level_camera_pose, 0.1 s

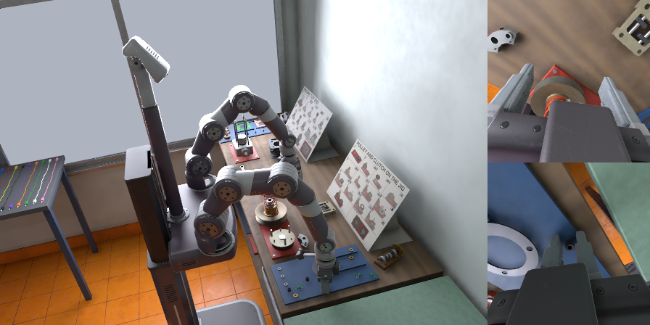R 161 1165 984, 0 100 -1, -21 -1 -98, 22. L 91 1048 1480, 1 100 0, 67 -1 -74, 94. Base. Camera 1188, -6 53 85, 99 11 0
R540791496500600499479499402022 L523762620501600500567499426094 B500500500

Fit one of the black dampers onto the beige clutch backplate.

R540791496500600499479499402000
